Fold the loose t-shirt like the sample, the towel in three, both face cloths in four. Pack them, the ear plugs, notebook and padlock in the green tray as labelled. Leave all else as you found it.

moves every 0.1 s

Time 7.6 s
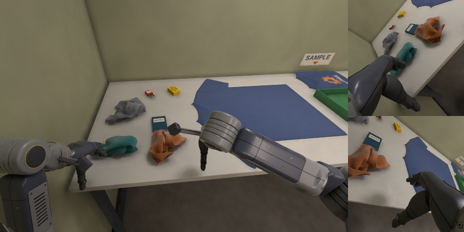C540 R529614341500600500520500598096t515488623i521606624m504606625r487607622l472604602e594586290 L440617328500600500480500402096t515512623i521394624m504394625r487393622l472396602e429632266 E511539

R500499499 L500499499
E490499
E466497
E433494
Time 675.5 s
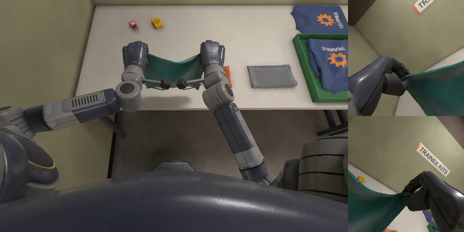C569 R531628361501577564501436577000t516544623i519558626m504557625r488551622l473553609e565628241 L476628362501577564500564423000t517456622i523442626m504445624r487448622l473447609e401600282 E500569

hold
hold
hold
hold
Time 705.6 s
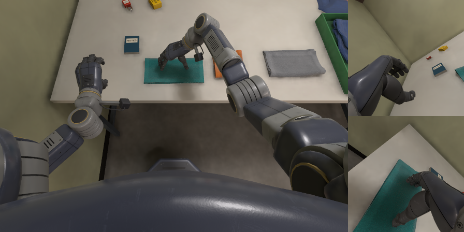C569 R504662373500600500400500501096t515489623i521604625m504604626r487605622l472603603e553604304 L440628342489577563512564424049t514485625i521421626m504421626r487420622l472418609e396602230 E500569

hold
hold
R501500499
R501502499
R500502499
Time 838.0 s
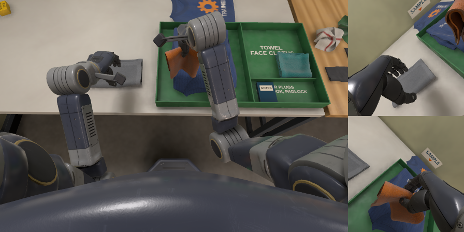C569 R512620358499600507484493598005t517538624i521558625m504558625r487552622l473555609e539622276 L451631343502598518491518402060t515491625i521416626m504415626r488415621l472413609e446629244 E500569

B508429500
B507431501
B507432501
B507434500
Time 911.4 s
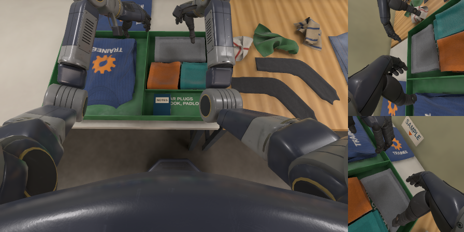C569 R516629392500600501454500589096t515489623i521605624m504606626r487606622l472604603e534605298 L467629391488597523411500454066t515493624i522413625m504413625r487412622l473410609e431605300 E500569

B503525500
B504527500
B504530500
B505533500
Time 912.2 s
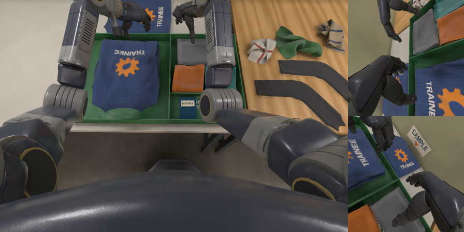C569 R516629392500600501454500589096t515489623i521605624m504606626r487606622l472604603e534605298 L467629391488597523411500454066t515493624i522413625m504413625r487412622l473410609e431605300 E500569

B506546500
B507548500
B508550500
B508552500
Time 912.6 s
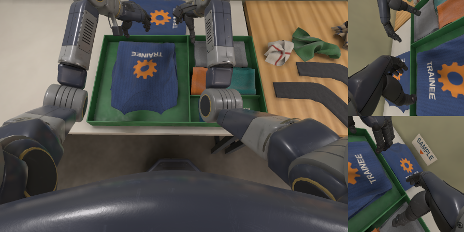C569 R516629392500600501454500589096t515489623i521605624m504606626r487606622l472604603e534605298 L467629391488597523411500454066t515493624i522413625m504413625r487412622l473410609e431605300 E500569

B508554500
B508557500
B508559500
B508560500
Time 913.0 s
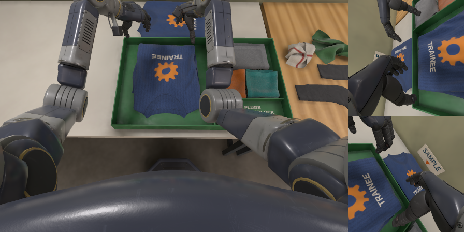C569 R516629392500600501454500589096t515489623i521605624m504606626r487606622l472604603e534605298 L467629391488597523411500454066t515493624i522413625m504413625r487412622l473410609e431605300 E500569

B509561500
B509563500
B510564500
B510566500
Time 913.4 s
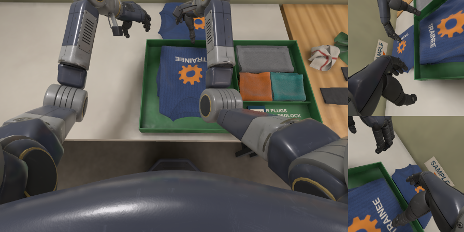C569 R516629392500600501454500589096t515489623i521605624m504606626r487606622l472604603e534605298 L467629391488597523411500454066t515493624i522413625m504413625r487412622l473410609e431605300 E500569

B510567500
B509568500
B510569500
B510569500
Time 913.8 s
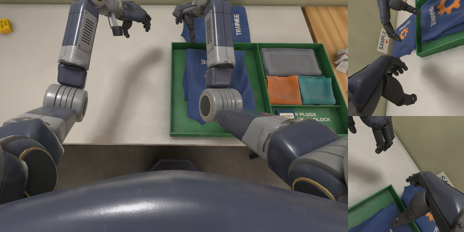C569 R516629392500600501454500589096t515489623i521605624m504606626r487606622l472604603e534605298 L467629391488597523411500454066t515493624i522413625m504413625r487412622l473410609e431605300 E500569

B510570500
B510571500
B510571500
B510571500
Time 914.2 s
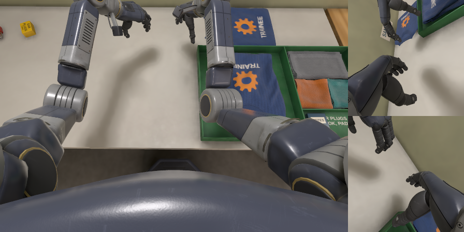C569 R516629392500600500454500589096t515489623i521605624m504606626r487606622l472604603e534605298 L467629391489597523411500454066t515493624i522413625m504413625r487412622l473410609e431605300 E500569

B510571500
B511571500
B511571500
B510571500
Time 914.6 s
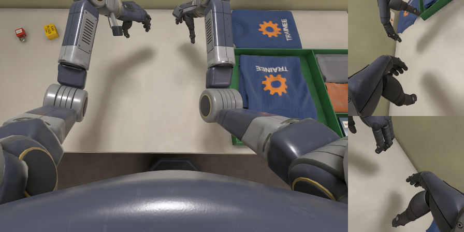C569 R516629392500600501454500589096t515489623i521605624m504606626r487606622l472604603e534605298 L467629391489597523411501454066t515493624i522413625m504413625r487412622l473410609e431605300 E500569

B510570500
B510570500
B510569500
B510568500
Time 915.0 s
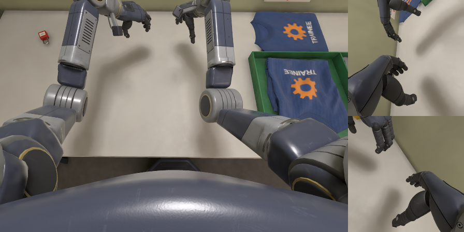C569 R516629392500600501454500589096t515489623i521605624m504606626r487606622l472604603e534605298 L467629391489597523411501454066t515493624i522413625m504413625r487412622l473410609e431605300 E500569

B510567500
B509567500
B509565500
B509564500
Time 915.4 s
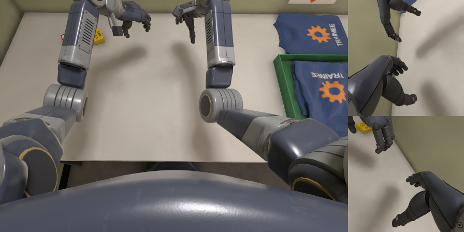C569 R516629392500600501454500589096t515489623i521605624m504606626r487606622l472604603e534605297 L467629391489597523411501454066t515493624i522413625m504413625r487412622l473410609e431605300 E500569

B509562500
B509561500
B509559500
B509558500
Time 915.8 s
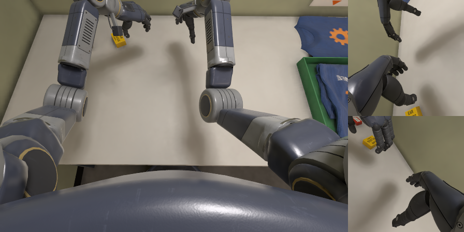C569 R516629392500600501454500589096t515489623i521605624m504606626r487606622l472604603e534605298 L467629391489597523411501454066t515493624i522413625m504413625r487412622l473410609e431605300 E500569

B508556500
B508553500
B507551500
B507549500
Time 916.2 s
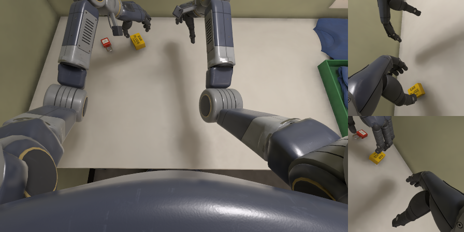C569 R516629392500600501454500589096t515489623i521605624m504606626r487606622l472604603e535605298 L467629391489597523411501454066t515493624i522413625m504413625r487412622l473410609e431605300 E500569

B507547500
B507545500
B506543500
B505540500
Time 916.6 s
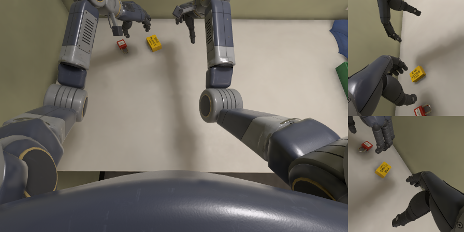C569 R516629392500600500454500589096t515489623i521605624m504606626r487606622l472604603e535605297 L467629391489597523411501454066t515493624i522413625m504413625r487412622l473410609e431605300 E500569

B505537500
B505534500
B505532500
B504529500
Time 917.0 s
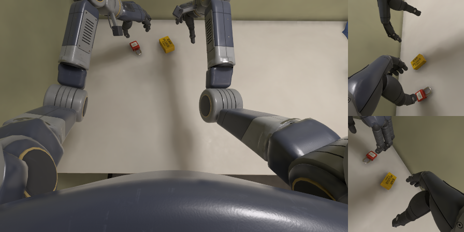C569 R516629392500600501454500589096t515489623i521605624m504606626r487606622l472604603e534605298 L467629391489597523411501454066t515493624i522413625m504413625r487412622l473410609e431605300 E500569

B504526500
B504523500
B503521500
B502518500
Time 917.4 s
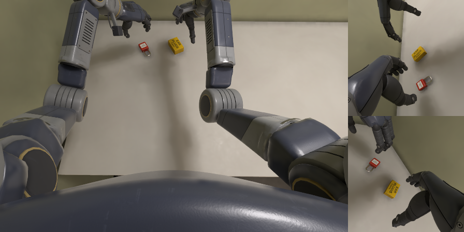C569 R516629392500600501454500589096t515489623i521605624m504606626r487606622l472604603e535605297 L467629391489597523411501454066t515493624i522413625m504413625r487412622l473410609e431605300 E500569

B502515500
B502511500
B501508500
B501505500
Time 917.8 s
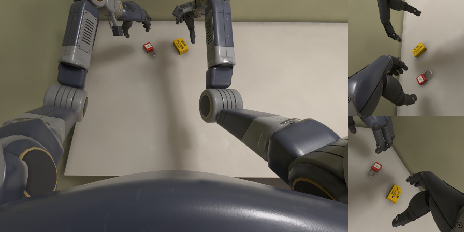C569 R516629392500600501454500589096t515489623i521605624m504606626r487606622l472604603e535605297 L467629391489597523411501454066t515493624i522413625m504413625r487412622l473410609e432605300 E500569

B501503500
hold
hold
hold
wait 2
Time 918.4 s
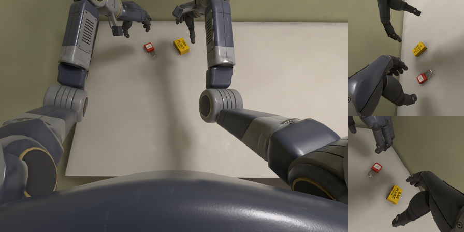C569 R516629392500600501454500589096t515489623i521605624m504606626r487606622l472604603e534605298 L467629391489597523411501454066t515493624i522413625m504413625r487412622l473410609e431605300 E500569

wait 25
R501502499 L501501499
R501508499e500508501 L501508499e501508501
R501517499e500517502 L501517498e500517501
R500522499e500521501 L500522499e500521501
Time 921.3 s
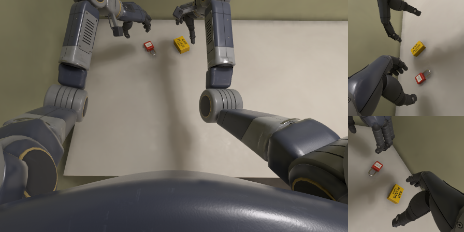C569 R516629392500600501454500589096t515489623i521605624m504606626r487606622l472604603e534606298 L467630391489597523411500454066t515493624i522413625m504413625r487412622l473410609e431605300 E500569

R500522499e501520501 L500522500e501520501
R500519498e500519501 L501519499e501519501
R501513498e500515502 L501513498e500516502
R501504499
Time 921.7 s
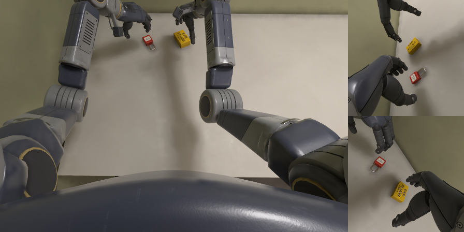C569 R516629392500600500454500589096t515489623i521605624m504606626r487606622l472604603e534606297 L467629391489597523411500454066t515493624i522413625m504413625r487412622l473410609e431605300 E500569

hold
hold
hold
hold
hold
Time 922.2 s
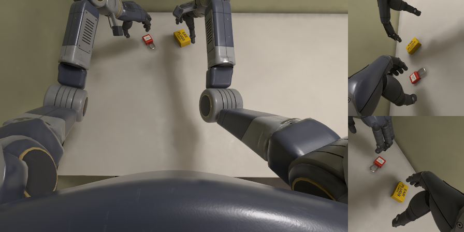C569 R516629392500600501454500589096t515489623i521605624m504606626r487606622l472604603e534605298 L467629391489597523411501454066t515493624i522413625m504413625r487412622l473410609e431605300 E500569

R499501502 L502501502
R499503505m500499499r500499500 L503503505i499500500
R498504508501501501500 L505505507501500501500
R498506510m500499500 L506507510
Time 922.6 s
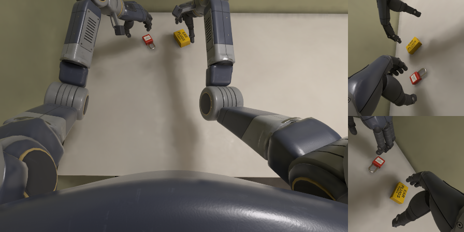C569 R515630394500600501455499589096t515489623i521605624m504605625r487605622l472604603e534604299 L468631393488597523411500454066t515494624i521413625m504413625r487412622l473410609e432604301 E500569

R498507510501501501500 L507508510502501501500
R498508510501501500500 L506509510t500499500i500501500m500501500r500501500
R498509509502502500500 L505510509
R498509509t500501501i500499501l500499500 L505509508501501501500
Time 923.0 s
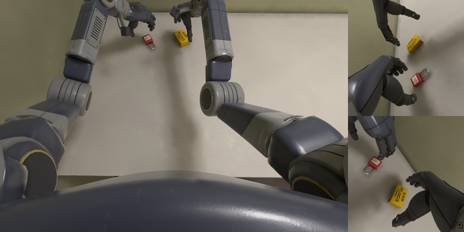C569 R514634399499600502456498590096t515489623i521605624m504605625r487605622l472604603e534602301 L471635398487596525411500454065t515493624i521413625m504413625r487413622l473410609e435602304 E500569

R498510508501501501500 L505509508
R498510508m500499500r500499500 L505511508t500499500i500501500r500501500l500501500
R498511508l500498501 L505512508501500500500
R499511508 L505511508m500501500l500501500
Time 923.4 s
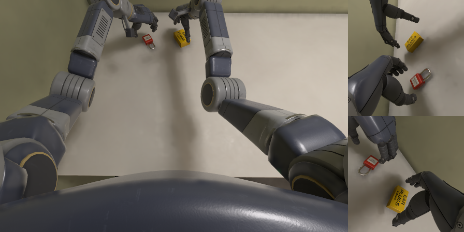C569 R513639404499600503457497590096t515490624i521602626m504604625r487604622l472602603e535600303 L473640402487596526411500455064t515492624i521414625m504413625r487414622l473412609e437600306 E500569

R499513506 L504512506
R499513504t500501500i500501500r500499500 L503513504t500499500i500501500r500501500l500501500
R500513501 L502513501
R500514500m500499500l500499501 L500513500t500498500i500501500
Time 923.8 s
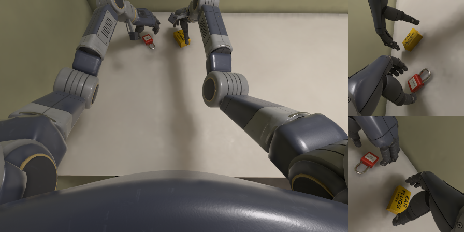C569 R512645406499600503457497590096t515491624i521602625m504604625r487603622l472601604e536598305 L474646405487596526411500455062t515492624i521415625m504414625r487414622l473413609e440599307 E500569

R500515499 L500515498t500499500m500501500
R501514498 L501515498
R501512498l500502499 L501512498
R501508498 L500508499
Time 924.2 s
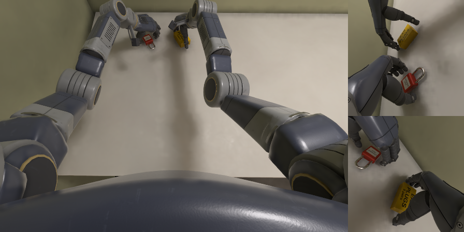C569 R512652406499600503457497590096t515491624i521603625m504603625r487603622l472600605e537598305 L474653405487596526411500455061t515491624i521415625m504415625r487414622l473413609e441599307 E500569

R501503498
hold
hold
R500499499 L500499498
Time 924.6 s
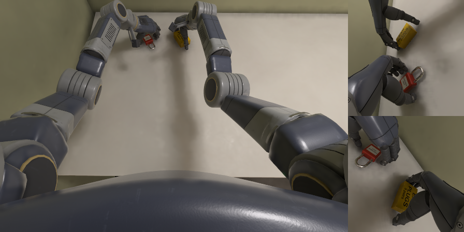C569 R512653406499600503457497590096t515491624i521603625m504603625r487603622l472602604e537598305 L474654405487596526411500455061t515491624i521415625m504415625r487414622l473413609e442599307 E500569

hold
hold
Rt500507501i500496500m500496500r500497500l500498501 Lt500495500i500505500m500504500r500504500l500504500
Rt500514501i500488500m500488500r500489500l500492504 Lt500488500i500513500m500512500r500512500l500512500
Rt500513500i500488500m500488500 Lt500488500i500513500m500512500r500512500l500511500
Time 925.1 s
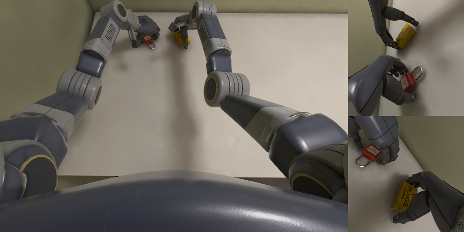C569 R512653406499600503457497590084t515498625i521596626m504598625r487599622l472599605e537598305 L474654405487596526411500455051t515486624i521421625m504420625r487419622l473418609e441600307 E500569

Rt500510500i500489500m500488500r500490499l501492503 Lt500489500i500512500m500512500r500512500l500511500
Rt500499500i500501500m500501500r500494500l501494502 Lt500491500i500504500m500505500r500505500l500504500
Rt500506501i500499501m500501500r500496500 Lt500503500i500499500m500505500r500505500l500504500
Rt500516501i500496501m501500500r500499500 Lt500496499i500503499m500501499r500505500l500504500
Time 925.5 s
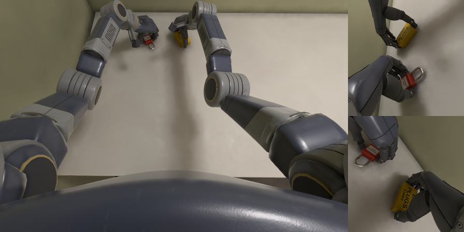C569 R512653406499600503457497590074t516502625i521591626m504592625r487590622l473590609e537598305 L474654405487596526411500455036t515479625i521428625m504429626r487430622l473428609e441600307 E500569

Rt500519500i499491501m500496500r500498500 Lt501488497i500507498m500503498r500504500
Ri499491500 Lt501480495i500510498m501503498r500502499
Rr501496500 Li500508499r500503499
Ri500490500m500495500l500499500 Li500510498m500505499l500502500
